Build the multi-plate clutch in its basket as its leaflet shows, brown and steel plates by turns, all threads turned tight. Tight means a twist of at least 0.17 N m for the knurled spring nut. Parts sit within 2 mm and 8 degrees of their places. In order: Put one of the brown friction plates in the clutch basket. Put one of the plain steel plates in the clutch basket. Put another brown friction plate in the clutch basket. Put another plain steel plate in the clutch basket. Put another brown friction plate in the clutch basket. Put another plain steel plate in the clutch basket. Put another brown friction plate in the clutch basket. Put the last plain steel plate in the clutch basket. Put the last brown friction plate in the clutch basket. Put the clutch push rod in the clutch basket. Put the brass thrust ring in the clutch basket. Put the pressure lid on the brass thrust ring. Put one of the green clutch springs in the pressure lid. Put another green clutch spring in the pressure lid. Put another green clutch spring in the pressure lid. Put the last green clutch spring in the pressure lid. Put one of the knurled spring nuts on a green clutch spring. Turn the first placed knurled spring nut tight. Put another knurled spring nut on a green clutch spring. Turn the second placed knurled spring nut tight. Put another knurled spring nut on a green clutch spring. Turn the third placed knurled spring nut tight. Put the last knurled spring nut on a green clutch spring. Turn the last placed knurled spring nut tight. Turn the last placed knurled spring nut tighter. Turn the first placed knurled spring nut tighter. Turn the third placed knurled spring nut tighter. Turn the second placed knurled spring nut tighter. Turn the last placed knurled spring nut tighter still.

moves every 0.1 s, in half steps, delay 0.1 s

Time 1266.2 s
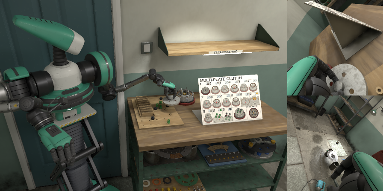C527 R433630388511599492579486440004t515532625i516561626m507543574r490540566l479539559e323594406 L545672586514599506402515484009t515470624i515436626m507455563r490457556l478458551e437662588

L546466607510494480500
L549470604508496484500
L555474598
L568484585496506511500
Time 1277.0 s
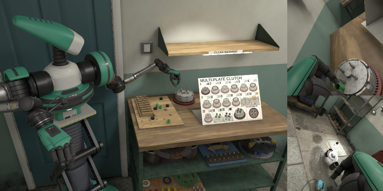C527 R432630388511599492579486440004t515532625i516561626m507543574r490540566l479539559e323595406 L561664629516599500407515465005t515468624i516441626m507455562r490457556l478458551e452653597

L551516524500490528500
L523516512
L504512505502498504500
L499506502502500501500
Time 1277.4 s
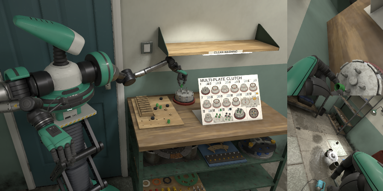C527 R433630388511599492579486440004t515532625i516561626m507543574r490540566l479539559e323595406 L570667633501600499408500460005t515468624i516441626m507455562r490457556l478458551e469640599

hold
hold
hold
L503498499502500501500
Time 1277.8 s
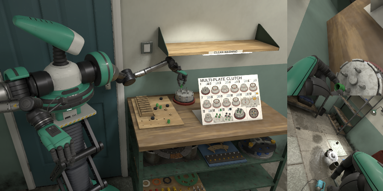C527 R433630388511599492579486440004t515532625i516561626m507543574r490540566l479539559e323595406 L570668633500600500408500461005t515468624i516441626m507455562r490457556l478458551e469640599

L503496499
L503496499502500501500
hold
L500500500
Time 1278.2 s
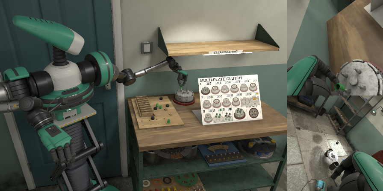C527 R433630388511599492579486440004t515532625i516561626m507543574r490540566l479539559e323595406 L571667633499600501408500461005t515468624i516441626m507455562r490457556l478458551e470639599

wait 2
L498502499
L498504499
L497508501
L499512502
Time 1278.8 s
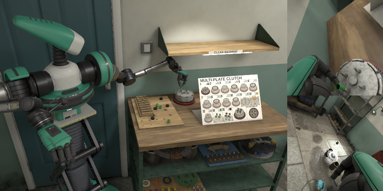C527 R433630388511599492579486440004t515532625i516561626m507543574r490540566l479539559e323595406 L570668633499600501408500460005t515468624i516441626m507455562r490457556l478458551e470640599

L500518500
L500522500
L500526500
L500528500
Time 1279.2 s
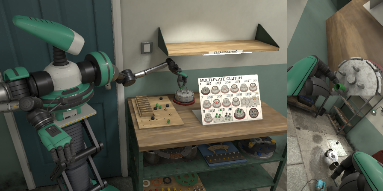C527 R433630388511599492579486440004t515532625i516561626m507543574r490540566l479539559e323595406 L570672633499600501408500460005t515468624i516441626m507455562r490457556l478458551e469641599

L498524499
L500518500
L500508500
hold
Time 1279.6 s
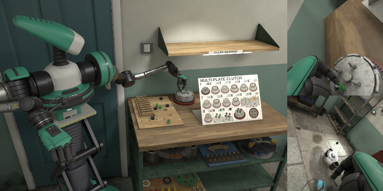C527 R433630388511599492579486440004t515532625i516561626m507543574r490540566l479539559e323595406 L570676633499600501408500460005t515468624i516441626m507455562r490457556l478458551e469642598

hold
hold
Lt501490497i501510497
Lt500497499i500503499
Lt500501500i500499500
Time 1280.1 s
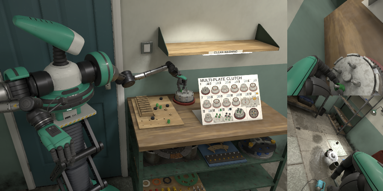C527 R433630388511599492579486440004t515532625i516561626m507543574r490540566l479539559e323595406 L570677633499600501408500460005t515468624i516441626m507455562r490457556l478458551e469643598

Lt500501500i500499500
Lt500502500i500499500
Lt500502500i500498500
Lt500505500i499494500m500500502r500501501l500501501
Lt500504500m500503504r500501502
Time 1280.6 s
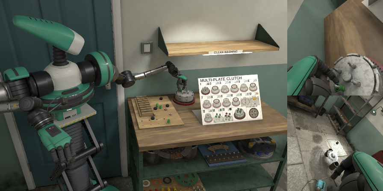C527 R433630388511599492579486440004t515532625i516561626m507543574r490540566l479539559e323595406 L570677633499600501408500460010t515471624i515438626m507455562r490457556l478458551e469643598

Lt500502500m500501505r500502506l501502505
Lm500501508r500501504l501501504
Li500500499r500501507l501502504
Lm500500505l500500504
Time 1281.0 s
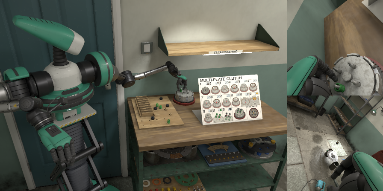C527 R433630388511599492579486440004t515532625i516561626m507543574r490540566l479539559e323595406 L570677633499600501408500460014t515474624i515433626m507457570r490459561l479461555e469643598

Lr500501503
Lm499500502r500500502l500500502
hold
L500498500t500501500i500499500
L500490500
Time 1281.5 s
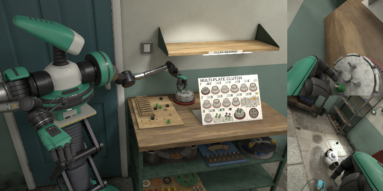C527 R433630388511599492579486440004t515532625i516561626m507543574r490540566l479539559e323595406 L570677633499600501408500460014t515474624i515433625m506457574r490460566l478461559e469642598

L498478499
L495460497501500498500e495490509
L488450493500500496500e485496510
L467458480501504487500e454524507
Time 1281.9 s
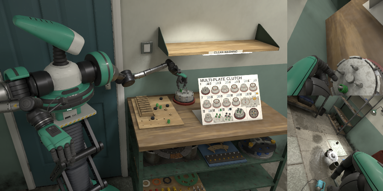C527 R433630388511599492579486440004t515532625i516561626m507543574r490540566l479539559e323595406 L570673633500600501408500460015t515475624i515432625m506457574r490460566l478461559e468642599

L443474466503508479500
L421494453503512479500
L410510444502516485500
L407526437499520497500
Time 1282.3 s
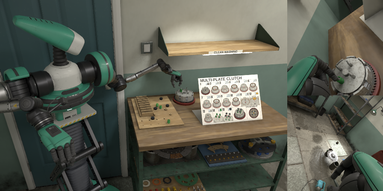C527 R433630388511599492579486440004t515532625i516561626m507543574r490540566l479539559e323595406 L558667625514599503407514467015t515475624i515432625m506457574r490460566l478461559e454650599

L411534435500524507500
L412540433499526513500
L412542433497526517500
L415540435497524517500
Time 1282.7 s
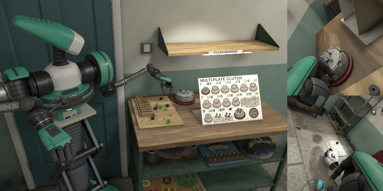C527 R433630388511599492579486440004t515532625i516561626m507543574r490540566l479539559e323595406 L539674611510599502402510482015t515475624i515432625m506457574r490460566l478461559e435658594

L421536441498522515500
L439528454498518511500
L460518469498512508500
L480510483499508506500
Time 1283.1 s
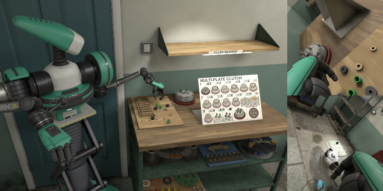C527 R432630388511599492579486440004t515532625i516561626m507543574r490540566l479539559e323595406 L524680600502600501400502496015t515475624i515432625m506457574r490460566l478461559e421659590

hold
hold
hold
L502512501498500499500
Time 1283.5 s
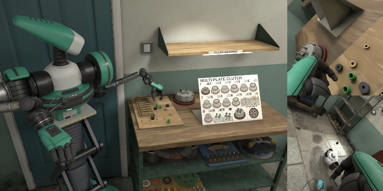C527 R433630388511599492579486440004t515532625i516561626m507543574r490540566l479539559e323595406 L522681599500600500400500498015t515475624i515432625m506457574r490460566l478461559e419658590

L502526501
L499538502
L499540502
L499532502
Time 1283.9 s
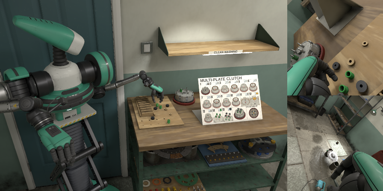C527 R433630388511599492579486440004t515532625i516561626m507543574r490540566l479539559e323595406 L523687599500600499400500498015t515475624i515432625m506457574r490460566l478461559e418659588

L500520500
L500508500
hold
hold
